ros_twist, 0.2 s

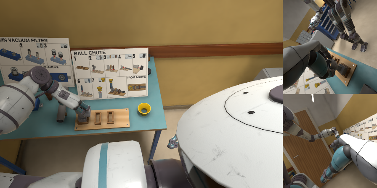R 184 -75 999, -52 79 -32, 70 61 37, 119, tips 21 -14 152, 30 130 154, 6 130 154. L 501 381 942, 19 -18 -96, 51 86 -6, 41, tips 21 -25 153, 30 -86 155, 6 -87 154. Base. Camera -41 171 1803, 57 -11 -81, -12 -99 5

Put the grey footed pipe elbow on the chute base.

right_twist: {linear: {x: 0.000, y: 0.000, z: 0.000}, angular: {x: 0.00, y: 0.00, z: 0.00}}
right_gripper: {position: 0.119}
right_thumb: {thumb_x: 0.000, thumb_y: 0.000, thumb_z: 0.000}
right_index: {index_x: 0.000, index_y: 0.000, index_z: 0.000}
right_middle: {middle_x: 0.000, middle_y: 0.000, middle_z: 0.000}
left_twist: {linear: {x: 0.001, y: 0.000, z: -0.022}, angular: {x: 0.00, y: 0.00, z: 0.00}}
left_gripper: {position: 0.026}
left_thumb: {thumb_x: 0.000, thumb_y: 0.000, thumb_z: 0.000}
left_index: {index_x: 0.000, index_y: 0.000, index_z: 0.000}
left_middle: {middle_x: 0.000, middle_y: 0.000, middle_z: 0.000}
cmd_vel: {linear: {x: 0.000, y: 0.000}, angular: {z: 0.00}}
